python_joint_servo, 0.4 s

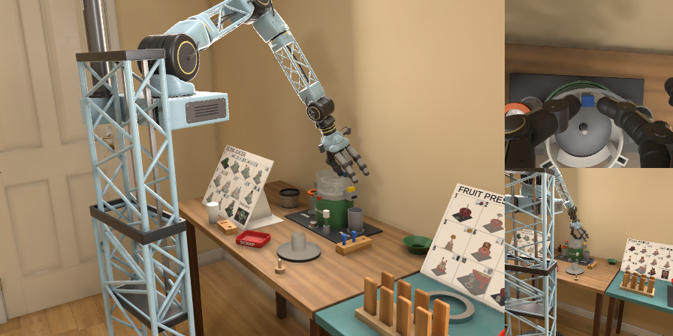R joints -19 65 -29 103 101 14 13, 769 -81 207, 30 -16 -94, -22 -97 10, 19, tips 0 -22 174, 30 96 176, 0 20 178, -30 95 177. Torso joints 846. Camera -668 -1169 707, 64 73 -25, 74 -67 -5
arm.servo_j([-0.336, 1.140, -0.499, 1.805, 1.760, 0.236, 0.222])
arm.gripper.move(0.019)
arm.move_thumb(0.000, -0.022, 0.174)
arm.move_index(0.030, 0.096, 0.176)
arm.move_middle(0.000, 0.020, 0.178)
arm.move_ring(-0.030, 0.095, 0.177)
torso.move(0.846)

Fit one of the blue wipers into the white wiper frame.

arm.servo_j([-0.345, 1.102, -0.504, 1.842, 1.753, 0.234, 0.219])
arm.gripper.move(0.021)
arm.move_thumb(0.000, -0.023, 0.175)
arm.move_index(0.030, 0.106, 0.171)
arm.move_middle(0.000, 0.021, 0.178)
arm.move_ring(-0.030, 0.105, 0.172)
